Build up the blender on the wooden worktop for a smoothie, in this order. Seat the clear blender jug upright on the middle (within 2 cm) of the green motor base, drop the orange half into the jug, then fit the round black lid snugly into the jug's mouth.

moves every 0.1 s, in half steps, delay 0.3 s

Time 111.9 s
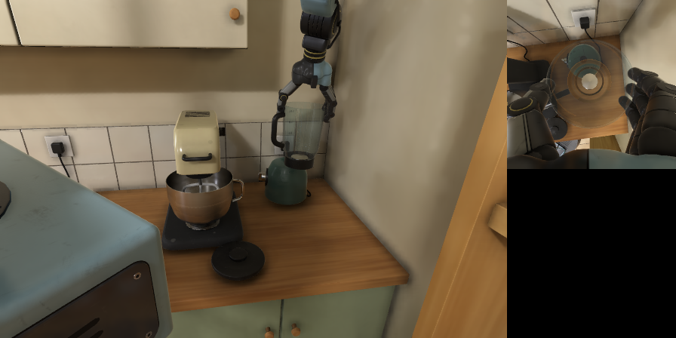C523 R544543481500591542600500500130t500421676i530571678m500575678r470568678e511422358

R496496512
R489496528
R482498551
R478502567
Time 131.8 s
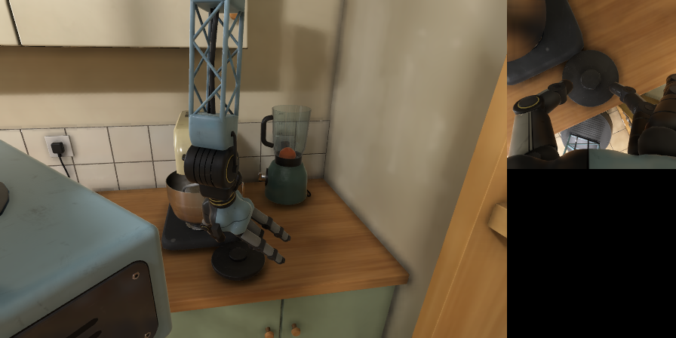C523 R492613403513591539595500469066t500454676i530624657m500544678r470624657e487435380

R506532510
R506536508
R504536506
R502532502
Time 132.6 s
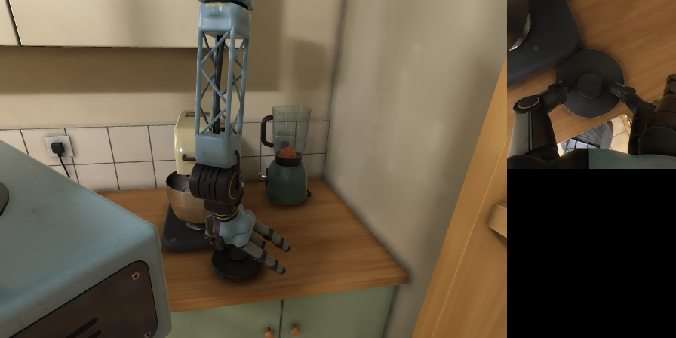C523 R493624405513591539595500469066t500454676i530624657m500544678r470624657e490445384

Rt500507500m500493501
Rt500510500m500490501
Rt500512500m500488501
Rt500512500m500488500
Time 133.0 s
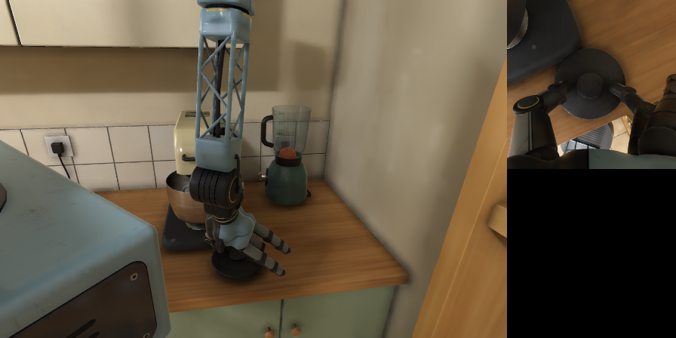C523 R493624405513591540595500469066t500454676i530624657m500544677r470624657e490447384

Rt500512500m500488500
Rt500501500m500499500
Rt500508498i500497503m500488497r500497503
Rt500518495i500493506m500474492r500493506
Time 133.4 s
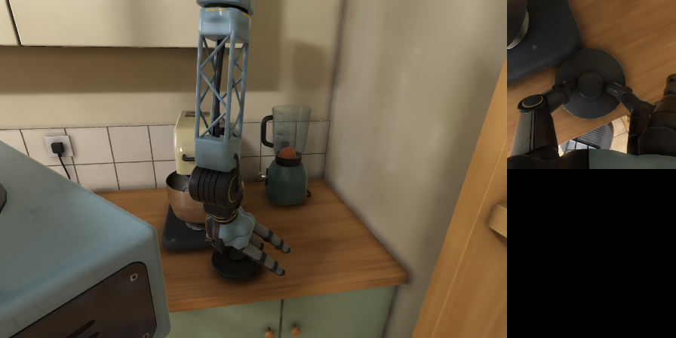C523 R493624405513591540595500469051t500462676i530624657m500536678r470624657e490447384

Rt500525492i500493506m500465487r500493506
Ri500492506r500492506
Rt500526492i500492506m500465487r500492506
Ri500492506r500492506
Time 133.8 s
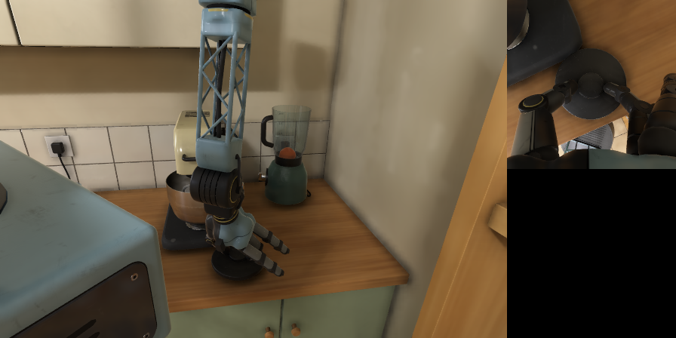C523 R493624405512591540595501469045t500463675i530620661m500532677r470620661e491447384

Ri500492505r500492505
Ri500492505r500492505
R502500498i500492505r500492505
R502486498i500492505r500492505
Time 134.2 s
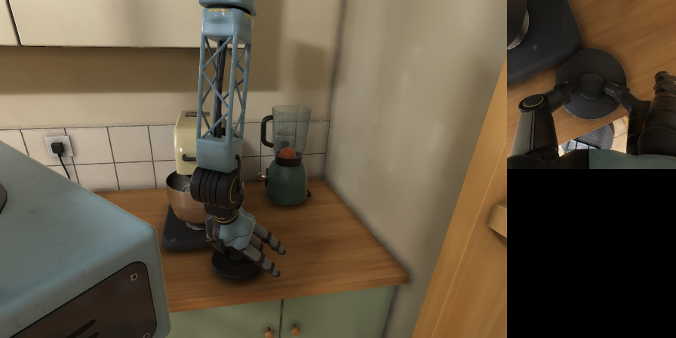C523 R493624405512591540595501469044t500464675i530611668m500532677r470611668e491447384

R504456502498502498500i500493504r500493504e478454487
R510424504500506498500e475422471
R524408509500514500500e478408457
R540404513500520500500
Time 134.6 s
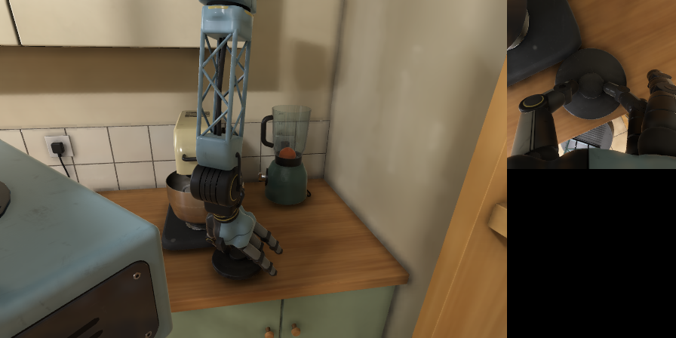C523 R493622405512591539595500469044t500464675i530601674m500532677r470601674e491446384

R547404524500520500500
R545408534498514500500i500498500r500499500
R542410544
R540410553500498500500i500498501r500499500
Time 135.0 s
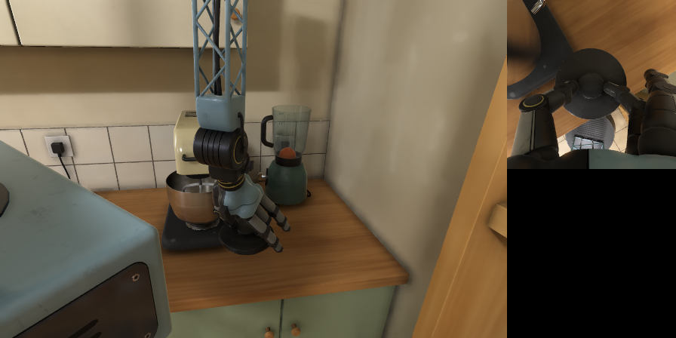C523 R500602407517591538591500458044t500464675i530599675m500532677r470598675e487427375

R538412557500494500500i500498501r500497501
R536414559500490500500
R532416561500486500500
R530416563500484500500
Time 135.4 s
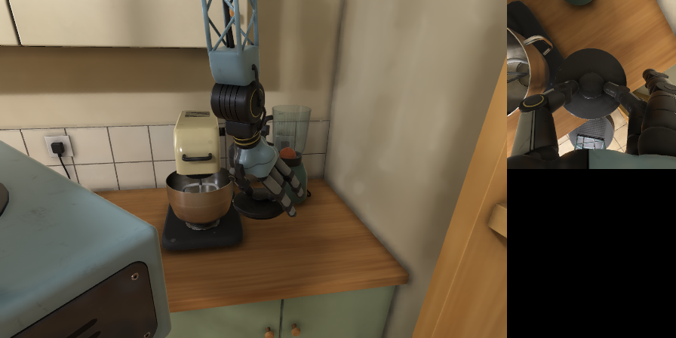C523 R509583418518591537590500456044t500464675i530596676m500532677r470597675e484411363

R530416565500484500500
R530418567500484500500
R530420569502480500500
R531420571502480500500
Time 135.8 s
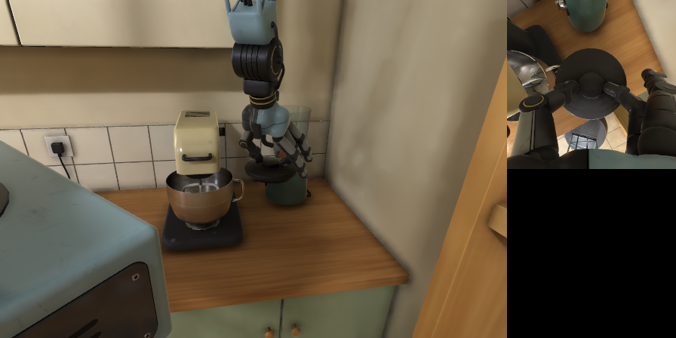C523 R515564431514591538594500465044t500464675i530595676m500532677r470595676e485402353

R529424573500478502500e547502474
R525428577500474502500e555512482
R529438585502476500500e552522498
R531452593502480500500e545536518
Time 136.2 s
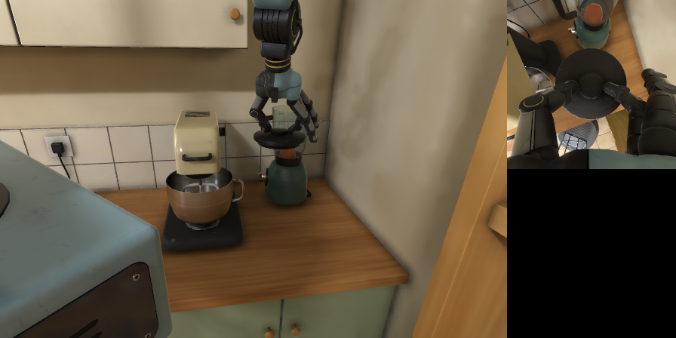C523 R521546446509591540598500479044t500465675i530595676m500532677r470595676e490398346

R533468597502484502500e537550535
R536480599502490502500e530556545
R535488591502496500500e522558549
R531494577
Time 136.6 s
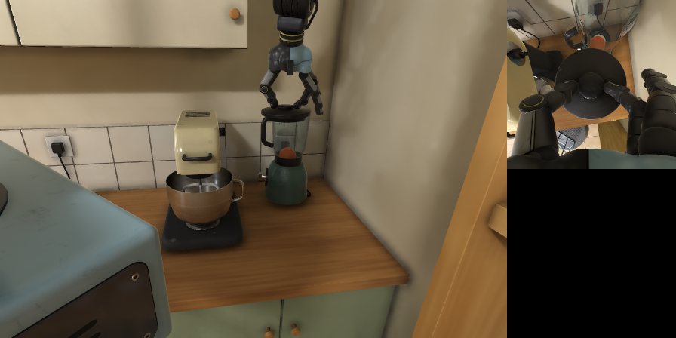C523 R527533466502592540600500496044t500465675i530595676m500532677r470595676e500403346

R524496559
R515498539
R509498520
R504498508
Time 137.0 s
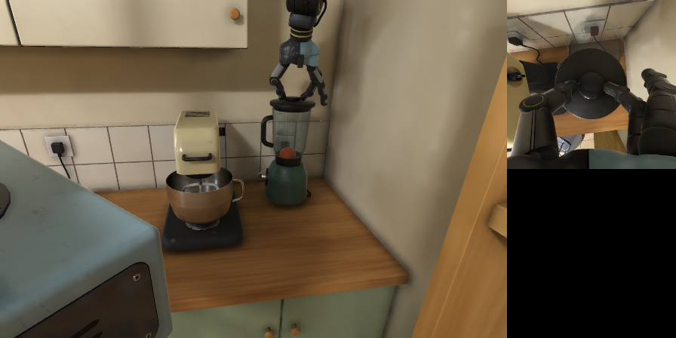C523 R535531484500592540600500499044t500465675i530595676m500532677r470595676e505416356

hold
hold
hold
R501500514
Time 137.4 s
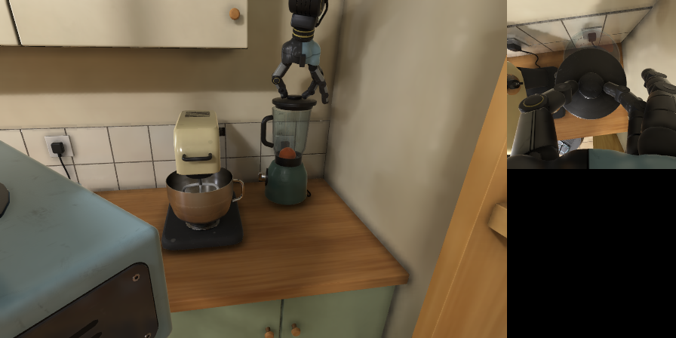C523 R536531489500591541600500499044t500465675i530595676m500532677r470595676e506420360

R501500530
R500502550500498500500
R500502562
R500506554
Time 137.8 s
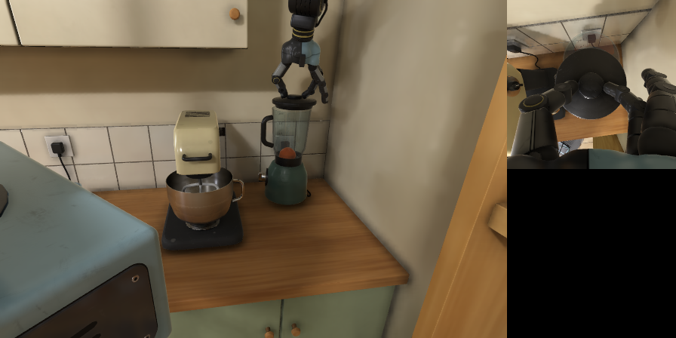C523 R536530491500591541600500499044t500465675i530595676m500532677r470595676e506421361

R501512538
R499518518
R500524504
R500526500
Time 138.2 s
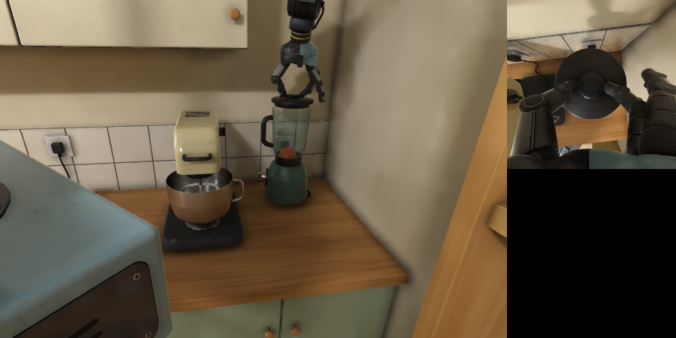C523 R536532502500591541600500500044t500465675i530595676m500532677r470595676e505431369

R500524498
R500520500
R500516498
hold
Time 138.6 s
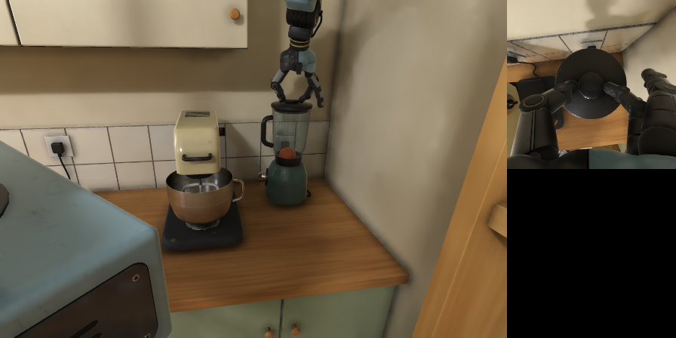C523 R536537504500591541600500500044t500465675i530595676m500532677r470595676e505435372

hold
R500508500
R500502500t500519495m500472491
R500500500t500506499m500490498
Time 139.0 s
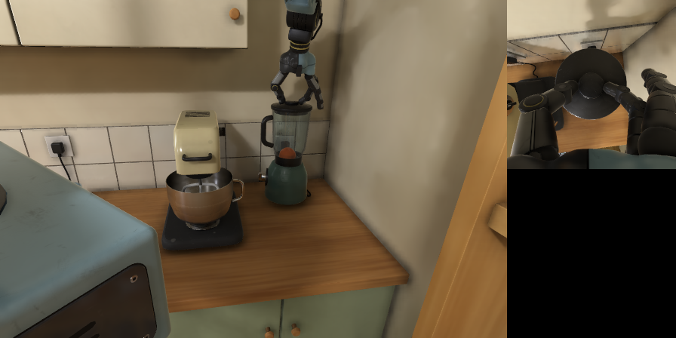C523 R536538504499591542600501500044t500465675i530595676m500532677r470595676e505436372

Rt500499500m500500501
R500500500m500501500
R500500500
Rt500499500m500500499
Rt500497500m500502500
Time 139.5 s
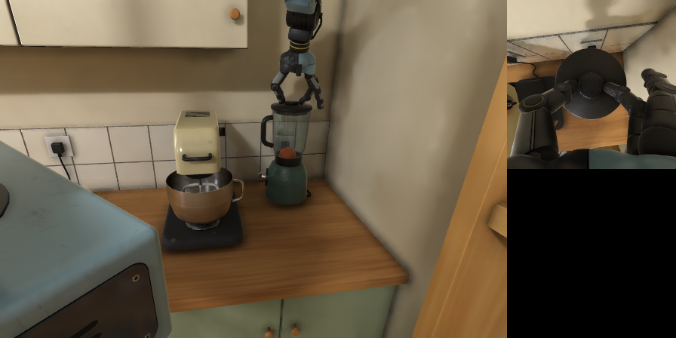C523 R536538504500591541600500500047t500463675i530595676m500534678r470595676e505436372

Rt500493500i500510495m500507500r500510495
Rt500489500i500517491m500510500r500517491
Ri500520488m500509501r500517490
Rt500496500i500516489m500507501r500516489
Ri500513490m500505501r500514489
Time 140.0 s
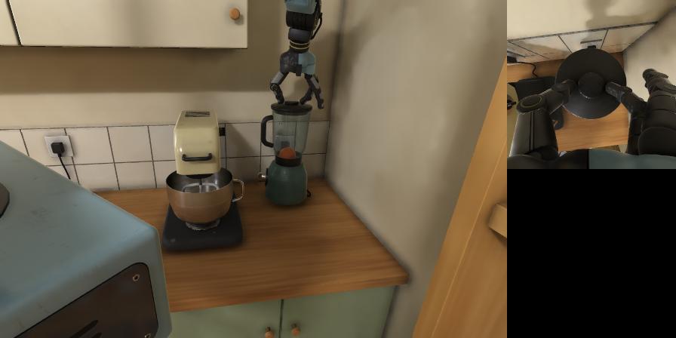C523 R536538504500591541600500500056t500459675i530600674m500538677r470599674e505436372

Rt500499501i500510492m500506501r500511492
R502498500t500495500m500509500r500507495
R502494500t500492500m500513500
R500482500t500490500m500513499
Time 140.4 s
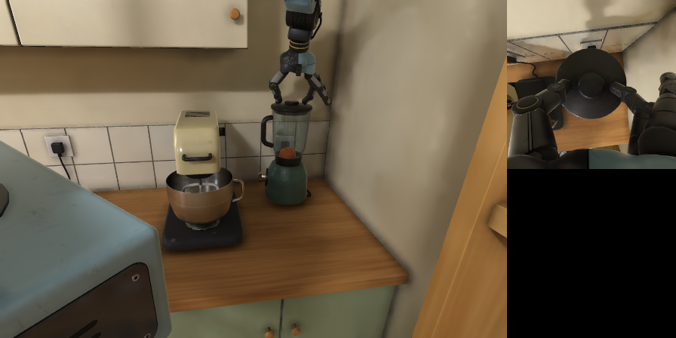C523 R536537504500591541600500500069t500453675i530620661m500545678r470620661e505436372

R500468494t500488500m500509500
R501454476500502500500t500488500m500507500
R504446452500506500500t500488500m500507500
R507454424502508500500t500488500m500509500
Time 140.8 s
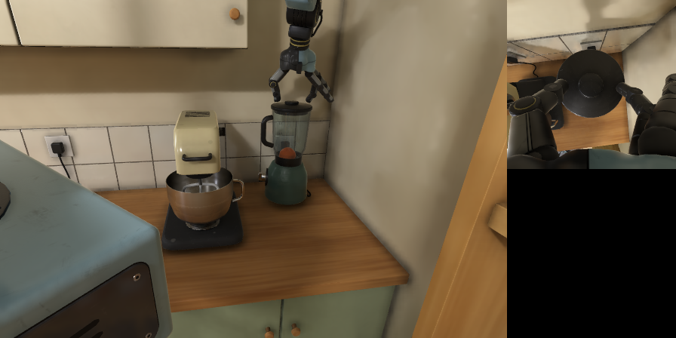C523 R536535504500591541600500500090t500445676i530624657m500559678r470624657e505435371

R507470404502508500500
R506478400500508500500e501422428
R505480406500508500500
R505484420500508502500
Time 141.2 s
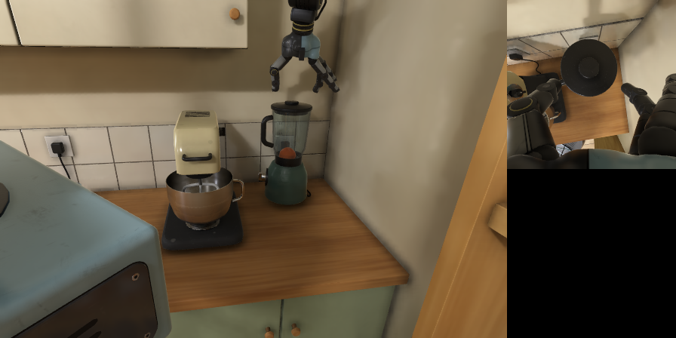C523 R537525491502591542600500495113t500431676i530624657m500568678r470624657e503422363

R502486434498506502500
R502490454498504500500
R503494470
hold
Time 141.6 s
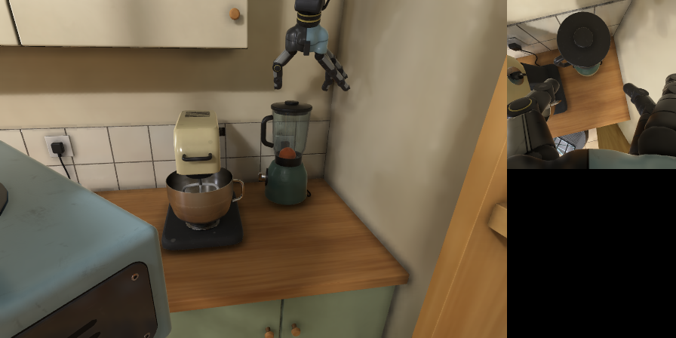C523 R539521472505590543599500489119t500428676i530624657m500570678r470624657e503406348

hold
R500500500
hold
hold
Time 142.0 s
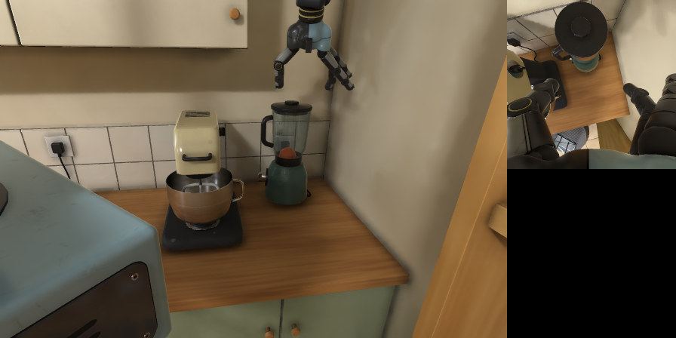C523 R539520466506590543599500488119t500428676i530624657m500570678r470624657e501401343

hold
hold
hold
hold
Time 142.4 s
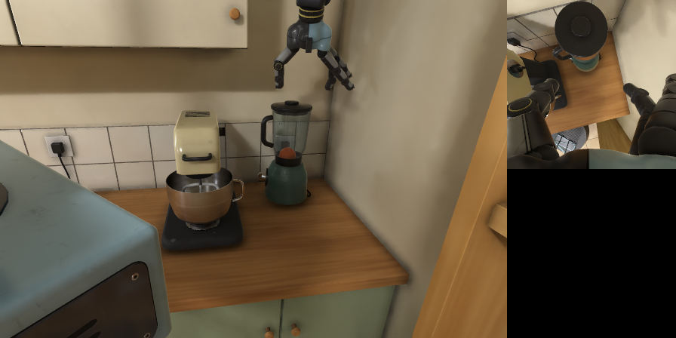C523 R539520466506590543599500488119t500428676i530624657m500570678r470624657e501402343

hold
hold
hold
hold
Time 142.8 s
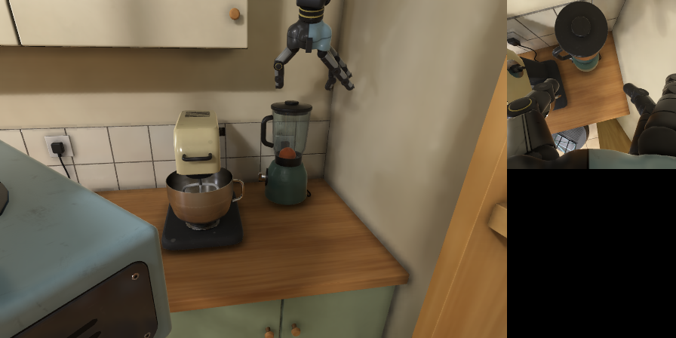C523 R539520466506590543599500488119t500428676i530624657m500570678r470624657e501402343

hold
hold
hold
hold
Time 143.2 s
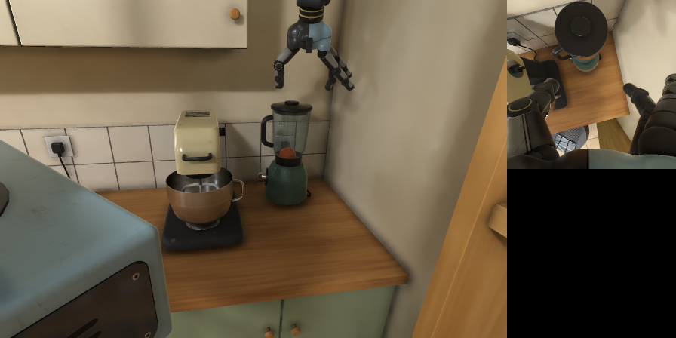C523 R539520466506590543599500488119t500428676i530624657m500570678r470624657e501402343

done
